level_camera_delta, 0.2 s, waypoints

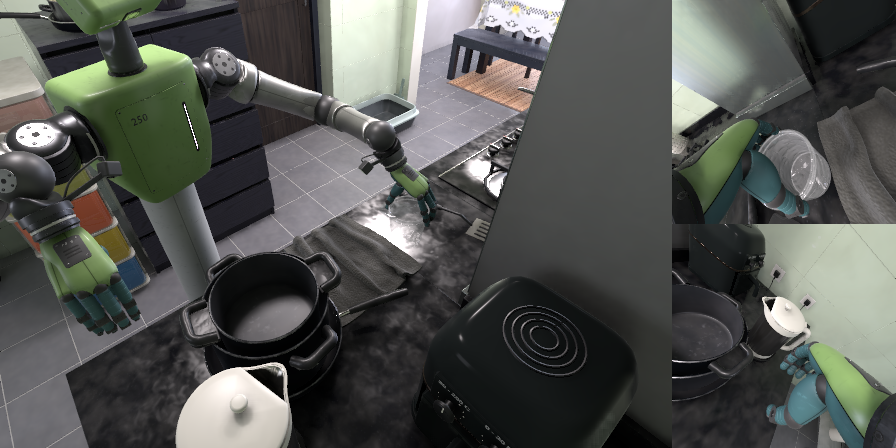R -354 505 363, 0 100 1, 68 1 -73, 56, tips 15 11 124, 21 83 126, 4 82 125, -12 83 122, -28 85 110. L 173 704 775, 0 100 0, -83 0 56, 96, tips 16 13 122, 21 -104 125, 4 -99 125, -12 -96 121, -28 -95 107. Camera 1659, -2 69 72, 100 3 0

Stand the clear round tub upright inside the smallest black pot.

R501500500500500500500t500500500i500500500m500500500r500500500l500500499 L500496500500501500489t498495501i500509502m500502500r500500500l499498499
